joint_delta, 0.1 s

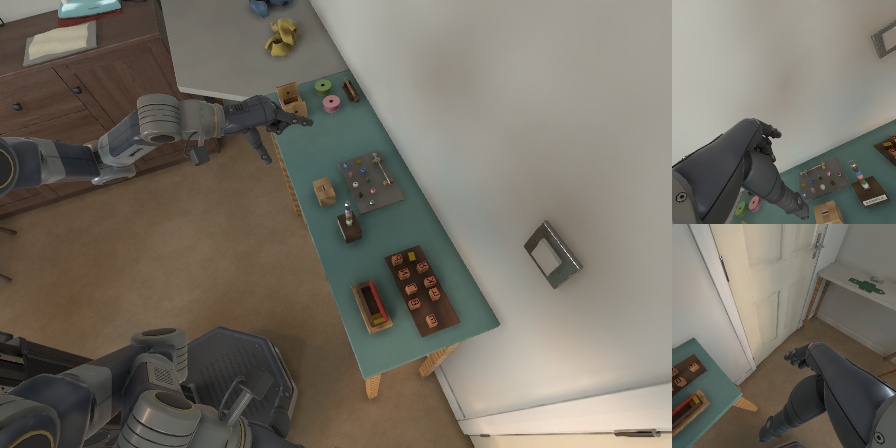R joints -46 27 78 141 -28 -106 33, 346 -328 239, 41 27 -87, 19 -96 -20, 96, tips 15 -12 123, 21 106 124, 4 106 125, -13 107 122, -28 104 102. L joints 48 42 -67 116 14 -67 36, 553 139 295, 46 -14 -88, -88 7 -48, 72, tips 15 12 123, 15 -106 124, 6 -43 74, -10 -40 66, -21 -39 60. Torso joints 690. Base. Camera 411 -386 855, 20 46 -86, 86 -50 -8

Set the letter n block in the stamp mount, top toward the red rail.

R496498504500502502502500 L573491415509554515515499t500500500i500500500m500500500r500500500l501500500 T501
